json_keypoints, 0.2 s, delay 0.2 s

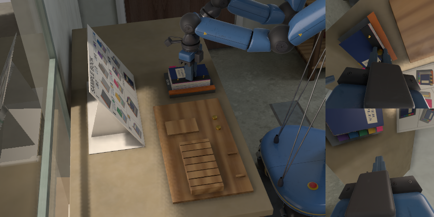R 603 -168 109, 64 6 -76, 77 0 64, 0. L 615 10 75, 0 0 -100, 65 76 0, 16. Base. Camera 877 1413 1109, -8 -76 -64, -99 14 -5
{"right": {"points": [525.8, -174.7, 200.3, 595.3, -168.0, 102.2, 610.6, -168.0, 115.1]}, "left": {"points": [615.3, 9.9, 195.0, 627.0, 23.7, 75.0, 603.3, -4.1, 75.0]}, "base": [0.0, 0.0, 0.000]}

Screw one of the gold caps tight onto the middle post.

{"right": {"points": [525.8, -174.7, 200.3, 595.3, -168.0, 102.1, 610.6, -168.0, 115.0]}, "left": {"points": [614.7, 9.5, 191.4, 624.6, 9.7, 71.4, 604.6, 9.5, 71.4]}, "base": [0.0, -0.1, 0.000]}
